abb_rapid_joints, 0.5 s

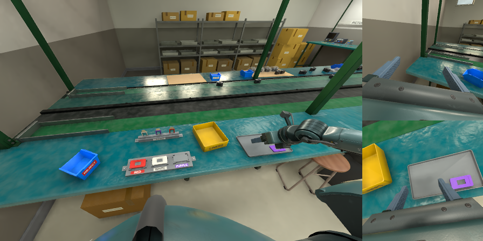R joints 63 97 -86 116 -118 38 36, 418 -464 92, 56 -2 -83, -5 -100 -1, 78. L joints -31 15 92 110 -81 60 -61, 167 659 240, 93 35 -9, 33 -93 -19, 110. Torso joints 346. Base. Head -10 40. Camera 113 -15 533, 75 -14 -64, -18 -98 0
T_ROB_R: MoveAbsJ [62.6,96.8,-85.8,115.8,-117.7,38.0,36.2], vmax, fine, tool0;
T_ROB_R: g_MoveTo 77.5;
T_ROB_L: MoveAbsJ [-30.7,15.4,91.6,110.0,-81.0,60.4,-61.1], vmax, fine, tool0;
T_ROB_L: g_MoveTo 110.0;
Set_torso [345.6];
Set_base [0.0,0.0,0.0];
Set_head [-10.4,40.0];

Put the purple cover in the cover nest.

T_ROB_R: MoveAbsJ [62.4,95.8,-92.7,94.1,-89.7,25.9,1.2], vmax, fine, tool0;
T_ROB_L: MoveAbsJ [-30.7,15.4,91.7,110.1,-81.0,60.4,-61.0], vmax, fine, tool0;
Set_base [-0.2,-0.2,0.0];
